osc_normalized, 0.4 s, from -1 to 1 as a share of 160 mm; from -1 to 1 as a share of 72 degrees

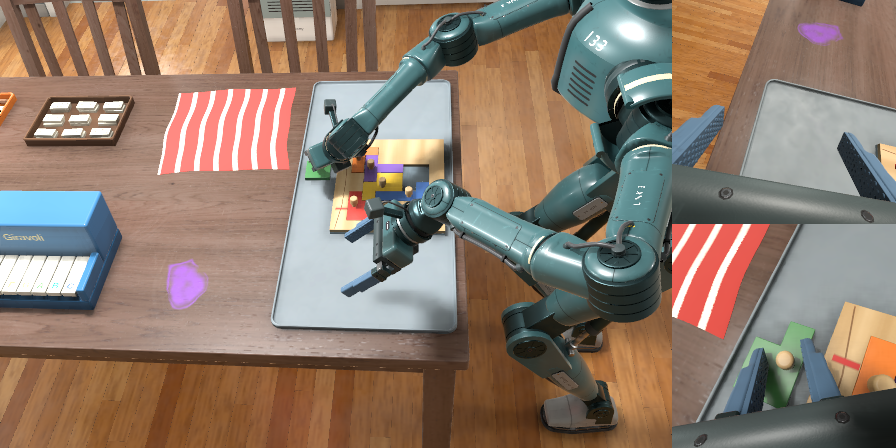R 615 -62 31, 36 -55 -75, -83 -56 1, 32. L 515 325 149, 75 4 -66, 3 -100 -2, 110. Base. Camera 393 1077 1073, 12 -67 -74, -99 -9 -8

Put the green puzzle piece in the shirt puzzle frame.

[0.000, 0.000, 0.000, 0.000, 0.000, 0.000, 1.00, 0.000, 0.000, 0.000, 0.000, 0.000, 0.000, -0.99, 0.000, 0.000, 0.000]
